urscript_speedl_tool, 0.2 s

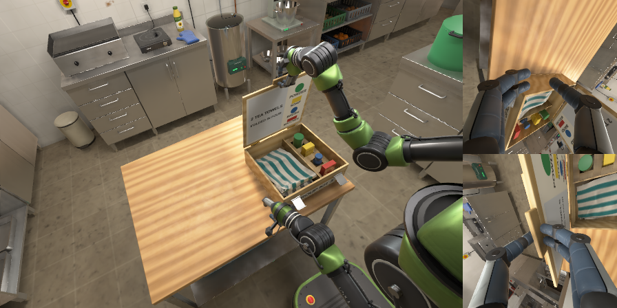R 142 503 782, -24 85 46, 27 51 -82, 6, tips 0 -13 144, 12 9 146, -12 12 146. L 62 792 381, -29 79 55, -58 -60 55, 30, tips 0 24 145, 12 -23 147, -12 -23 146. Base. Camera 952, -8 76 64, 99 11 0

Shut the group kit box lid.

speedl(in_tool([0.025, 0.177, -0.067, 0.22, -0.05, 0.00]), a=5) # right
rq_move(255) # right
set_thumb([0.000, 0.000, 0.000]) # right
set_index([0.000, 0.000, 0.000]) # right
set_middle([0.000, 0.000, 0.000]) # right
speedl(in_tool([0.000, 0.000, 0.000, 0.00, 0.00, 0.00]), a=5) # left
rq_move(194) # left
set_thumb([0.000, 0.000, 0.000]) # left
set_index([0.000, 0.000, 0.000]) # left
set_middle([0.000, 0.000, 0.000]) # left
set_base([0.000, 0.000, 0.00])
